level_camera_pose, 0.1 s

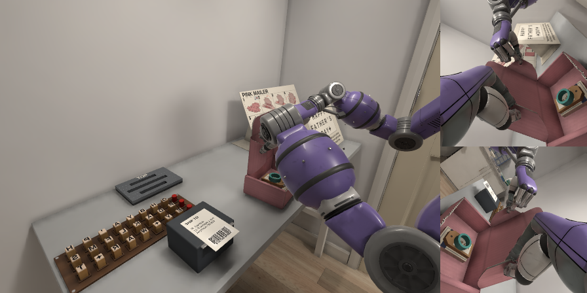R 232 278 771, -55 83 12, -65 -33 -68, 0, tips 14 26 123, 19 37 120, 6 45 63, -10 42 56. L 132 277 633, -29 83 49, -46 33 -83, 0, tips 15 -41 122, 17 -53 123, 7 -45 63, -10 -43 56. Base. Camera 449, 0 39 92, 100 -1 0
R558570443445583512435467432000t500500500i500500500m500500500r500500500 L533569408471583549454533417000t500500500i500500500m500500500r500500500 B500500500

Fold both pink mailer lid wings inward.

R558570442443581513436466431000t507536484i506476482 L533570408470581550454533418000t506468481i507531479
